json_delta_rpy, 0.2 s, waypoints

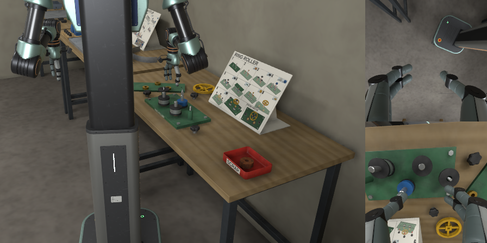R 291 -293 1001, 0 0 -100, 93 37 0, 74, tips 0 -46 145, 12 45 147, -12 45 147. L 283 272 1041, 0 0 -100, -95 -33 0, 55, tips 0 37 145, 12 -35 147, -12 -36 147. Base. Camera -1536 -80 1687, 88 -13 -45, -13 -99 3

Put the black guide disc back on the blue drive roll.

{"right": {"position": {"x": 52.2, "y": 36.6, "z": -16.8}, "rotation": {"roll": -0.1, "pitch": 0.3, "yaw": 0.6}, "thumb": {"thumb_x": 0.0, "thumb_y": -0.4, "thumb_z": -0.1}, "index": {"index_x": 0.0, "index_y": 0.8, "index_z": 0.0}, "middle": {"middle_x": 0.0, "middle_y": 0.8, "middle_z": 0.0}}, "left": {"position": {"x": 0.8, "y": 0.2, "z": -0.4}, "grip": 0.45, "thumb": {"thumb_x": 0.0, "thumb_y": 0.8, "thumb_z": 0.0}, "index": {"index_x": 0.0, "index_y": -0.9, "index_z": 0.0}, "middle": {"middle_x": 0.0, "middle_y": -0.3, "middle_z": 0.0}}, "base": {"forward": 0.0, "left": 0.1, "turn_left": 0.0}}
